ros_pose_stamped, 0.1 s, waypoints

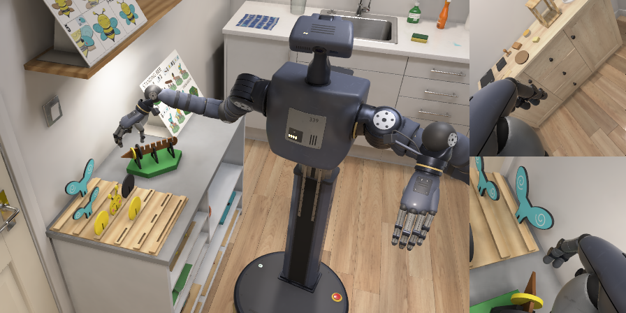R 128 -720 157, 7 -1 -100, 78 -63 7, 74, tips 15 2 124, 24 89 126, 6 93 125, -10 40 66, -21 39 59. L 422 358 457, 0 0 -100, -100 0 0, 96, tips 15 12 123, 21 -106 124, 4 -106 125, -13 -107 122, -28 -104 102. Base. Camera 1286 347 1223, -71 -36 -60, -46 89 2
right_pose: {position: {x: 0.1284, y: -0.7195, z: 0.1571}, orientation: {x: 0.901, y: 0.432, z: 0.030, w: 0.022}}
right_gripper: {position: 0.0736}
right_thumb: {thumb_x: 0.0155, thumb_y: 0.0024, thumb_z: 0.1244}
right_index: {index_x: 0.0235, index_y: 0.0894, index_z: 0.1257}
right_middle: {middle_x: 0.0062, middle_y: 0.0927, middle_z: 0.1253}
right_ring: {ring_x: -0.0099, ring_y: 0.0400, ring_z: 0.0658}
right_little: {little_x: -0.0212, little_y: 0.0394, little_z: 0.0592}
left_pose: {position: {x: 0.4215, y: 0.3580, z: 0.4573}, orientation: {x: -0.707, y: 0.707, z: 0.000, w: 0.000}}
left_gripper: {position: 0.0960}
left_thumb: {thumb_x: 0.0151, thumb_y: 0.0120, thumb_z: 0.1231}
left_index: {index_x: 0.0211, index_y: -0.1057, index_z: 0.1242}
left_middle: {middle_x: 0.0040, middle_y: -0.1062, middle_z: 0.1253}
left_ring: {ring_x: -0.0125, ring_y: -0.1069, ring_z: 0.1215}
left_little: {little_x: -0.0281, little_y: -0.1044, little_z: 0.1022}
base: {forward: 0.0000, left: 0.0000, turn_left: 0.000}

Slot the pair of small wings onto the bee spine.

right_pose: {position: {x: 0.1984, y: -0.7152, z: 0.1507}, orientation: {x: 0.933, y: 0.358, z: 0.020, w: 0.016}}
right_gripper: {position: 0.0442}
right_thumb: {thumb_x: 0.0154, thumb_y: 0.0189, thumb_z: 0.1243}
right_index: {index_x: 0.0235, index_y: 0.0747, index_z: 0.1256}
right_middle: {middle_x: 0.0062, middle_y: 0.0762, middle_z: 0.1252}
right_ring: {ring_x: -0.0099, ring_y: 0.0399, ring_z: 0.0657}
right_little: {little_x: -0.0212, little_y: 0.0395, little_z: 0.0575}
left_pose: {position: {x: 0.4223, y: 0.3583, z: 0.4571}, orientation: {x: -0.707, y: 0.707, z: 0.000, w: 0.000}}
base: {forward: 0.0003, left: -0.0001, turn_left: 0.000}
